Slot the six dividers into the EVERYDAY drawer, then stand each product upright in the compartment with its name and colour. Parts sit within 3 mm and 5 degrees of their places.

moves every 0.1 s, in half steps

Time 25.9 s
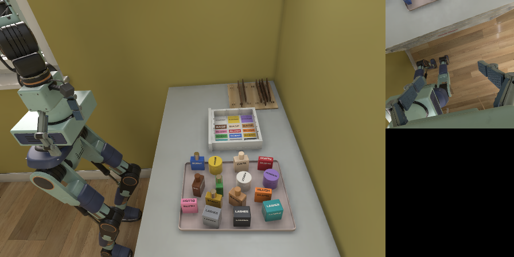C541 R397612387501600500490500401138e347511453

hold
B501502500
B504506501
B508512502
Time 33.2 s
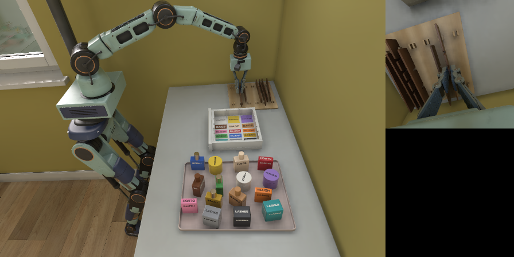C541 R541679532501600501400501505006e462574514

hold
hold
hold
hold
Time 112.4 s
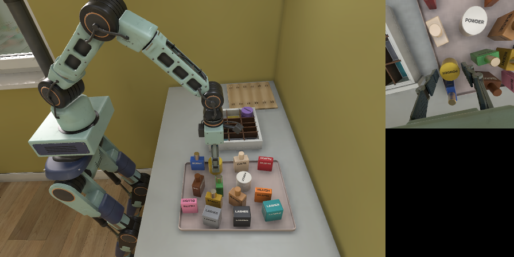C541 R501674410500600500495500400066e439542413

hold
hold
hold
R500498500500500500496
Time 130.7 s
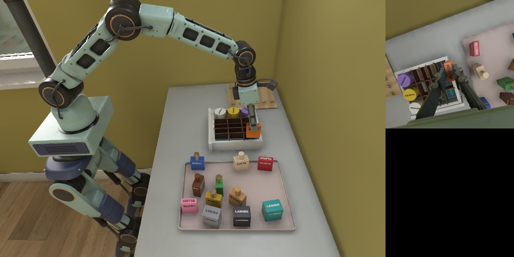C541 R539654437518598499490500400020e448548428

R505502617502494500500
R503502597500496500500
R503500571
R502500534502498500500
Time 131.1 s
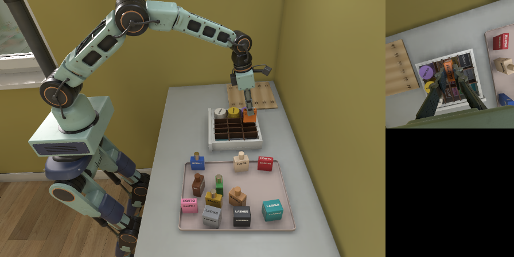C541 R540654458517598499494500400020e450549439

R501500508
hold
hold
R501518504
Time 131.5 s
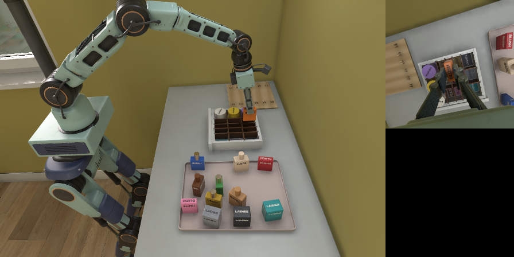C541 R540654459518598500494501400020e450550439

R503536504
R502540502
R500534500
R500532500
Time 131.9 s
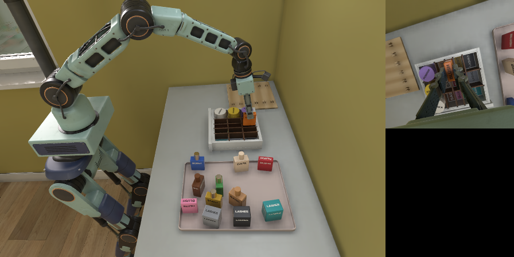C541 R540662460518598500494501400020e452553440

R500532500
R500530500
R500524500
R500514500
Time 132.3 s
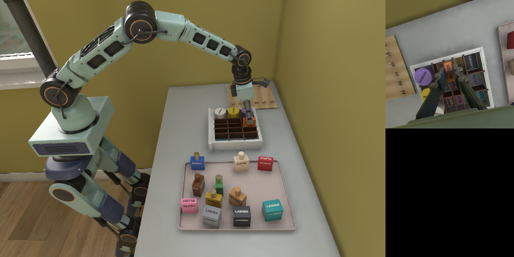C541 R540668460518598500494501400020e454556440

hold
hold
hold
R498504500
R498506500498502500510
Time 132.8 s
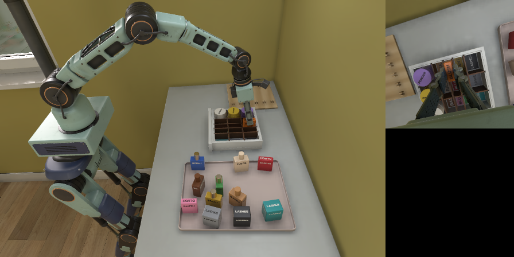C541 R540669460518598500494501400020e454557440

R500506500
R500502502500500500500
hold
R500494500
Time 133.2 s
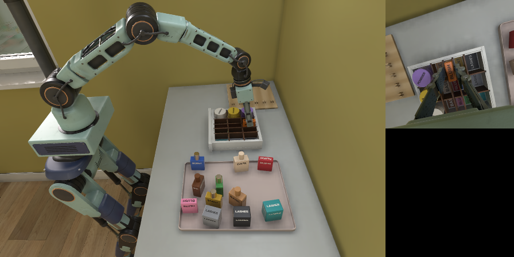C541 R540670460518598499494500400030e454557441

R500474498
R501452494
R502444469500502500500
R507446438500506500504
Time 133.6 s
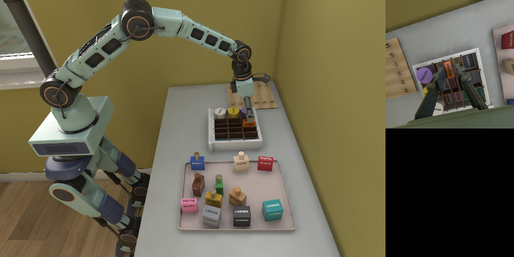C541 R540661457518598499493500400030e452553439

R509466407500508500500
R511486392500508500500
R514496386500510500500
R513500382500510500500
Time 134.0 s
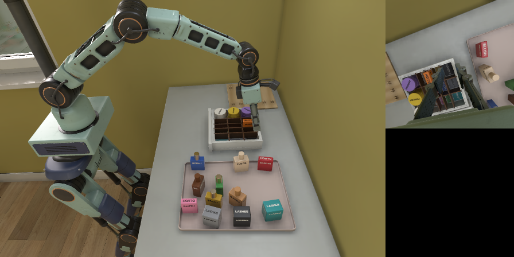C541 R543656435518598498486501401034e451552429

R513502382500510502500
R512502390500508500500
R510502409498506500500e502522455
R506502434
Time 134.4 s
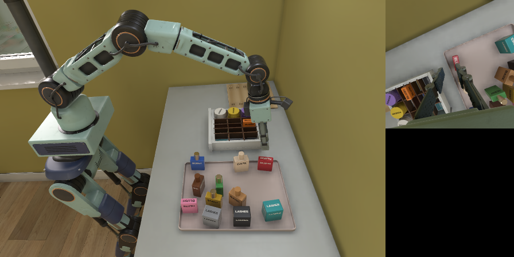C541 R545657411517598497481501402034e452557418

R504500469500502500500
R502500491
hold
R500500500
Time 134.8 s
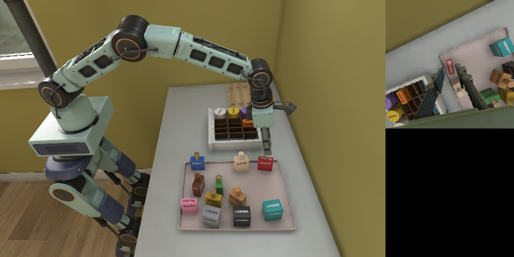C541 R546657407517599497480501402034e452558416

R500502500
R500520502498506498500
R500542502498510498500
R498556502500508500500
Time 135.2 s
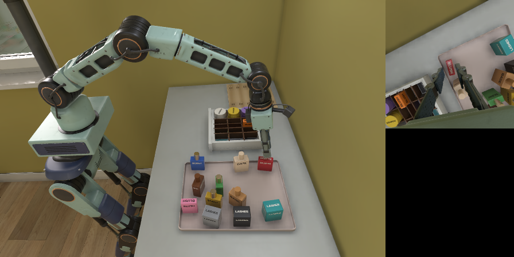C541 R546662407517598496476500403034e453559417

R500556500
R500546500
R500532500
R500516500
